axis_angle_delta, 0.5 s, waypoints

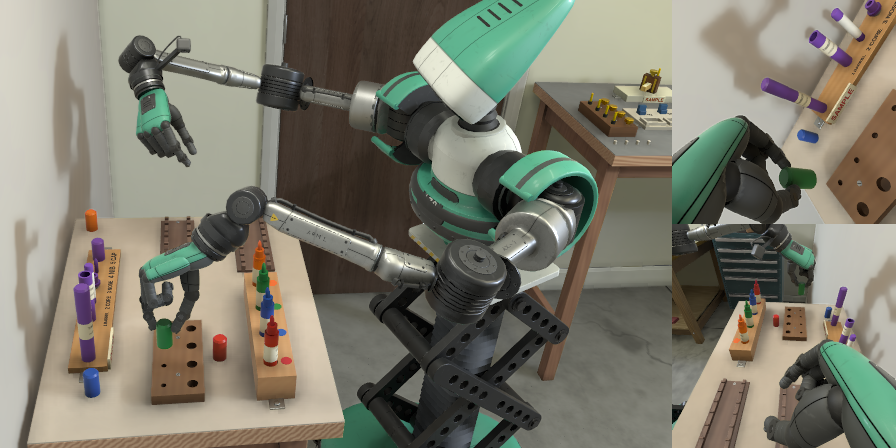R 530 -270 186, -48 31 -82, 53 85 0, 21, tips 15 22 124, 15 72 126, 7 43 74, -10 40 66, -22 39 60. L 706 137 126, 21 28 -94, -85 53 -3, 9, tips 15 -30 124, 15 -63 125, 6 -45 63, -10 -42 56, -22 -42 51. Base. Camera 956 1001 843, -45 -73 -51, -88 47 9

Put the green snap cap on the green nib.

right position: 0.0 0.0 0.0; gripper: 2.1; thumb: 0.0 0.0 0.0; index: 0.0 0.1 -0.1; middle: 0.0 0.0 0.0; ring: 0.0 0.0 -0.1; little: 0.0 0.0 0.0
left position: -9.8 -4.0 4.9; rotation: -0.24 0.97 0.03 0.6; gripper: 0.0; thumb: 0.1 -0.8 -0.3; index: 0.1 0.8 -0.3; middle: 0.0 0.0 0.0; ring: -0.1 -0.2 -0.1; little: 0.0 0.0 0.0
base: 0.0 0.0 0.0
